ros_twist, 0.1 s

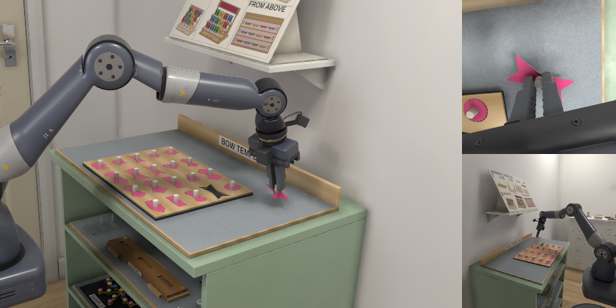R 658 -249 60, 26 5 -97, 18 -98 0, 11. Base. Camera -185 -1150 568, 58 74 -34, 80 -60 5

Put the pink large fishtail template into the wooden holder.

twist: {linear: {x: -0.151, y: 0.163, z: 0.014}, angular: {x: -0.01, y: -0.01, z: 0.65}}
gripper: {position: 0.007}
cmd_vel: {linear: {x: 0.000, y: 0.000}, angular: {z: 0.00}}
